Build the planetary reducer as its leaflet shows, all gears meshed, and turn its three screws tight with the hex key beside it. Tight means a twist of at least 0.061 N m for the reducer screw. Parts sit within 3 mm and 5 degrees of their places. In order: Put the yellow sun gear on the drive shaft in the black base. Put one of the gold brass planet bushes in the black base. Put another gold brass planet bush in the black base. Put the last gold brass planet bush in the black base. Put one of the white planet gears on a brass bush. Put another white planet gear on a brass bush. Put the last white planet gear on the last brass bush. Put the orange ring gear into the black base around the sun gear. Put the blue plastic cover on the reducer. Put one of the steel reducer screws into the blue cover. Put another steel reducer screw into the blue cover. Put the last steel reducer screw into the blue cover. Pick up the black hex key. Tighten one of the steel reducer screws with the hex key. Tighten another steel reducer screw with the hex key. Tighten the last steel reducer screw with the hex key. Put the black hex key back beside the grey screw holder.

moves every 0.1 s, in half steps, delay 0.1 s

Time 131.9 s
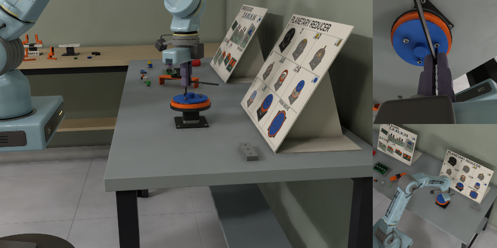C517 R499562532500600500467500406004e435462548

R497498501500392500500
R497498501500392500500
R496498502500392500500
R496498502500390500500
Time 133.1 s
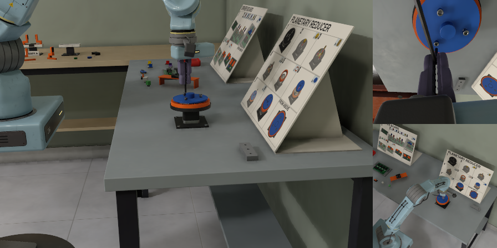C517 R497561532500600500577500564004e430463526

R499500497500420500500
R501500498500442500500
R501500498500460500500
R500502500500480500500
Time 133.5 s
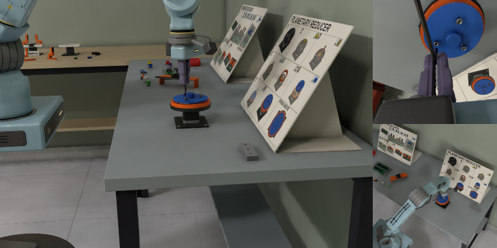C517 R498561532500600500546500589004e429465522

hold
R500500500
hold
R500500500
R500510500
R498518499
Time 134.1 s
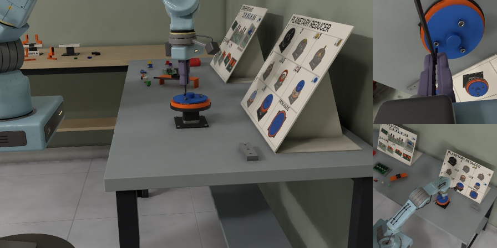C517 R498561532500600500546500589004e430465521

R500520500500498500500
R500516500
hold
hold
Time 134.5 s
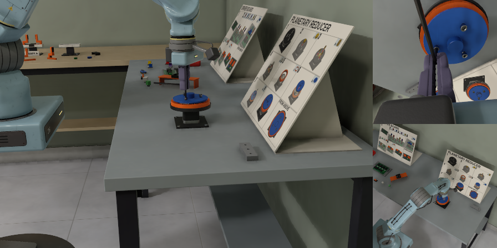C517 R498565532500600500545500589004e431467521

hold
R499502502502546501500
R499502502502592501500
R501502503499608502500
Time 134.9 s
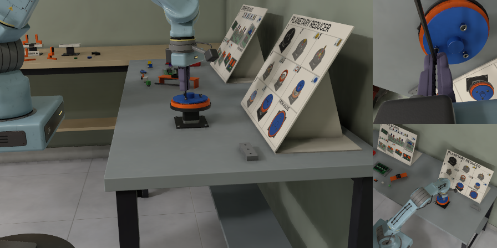C517 R497565532500600501565499576004e431466523

R501502503499610502500
R501502503500614500500
R502502501500614500500
R502502501500614500500
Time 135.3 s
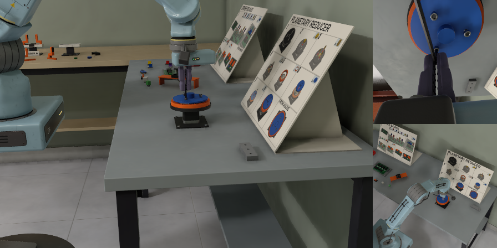C517 R498565532500600501600500502004e433464531

R502502501500612500500
R503504499500612500500
R503504499499612502500
R503504499499614502500
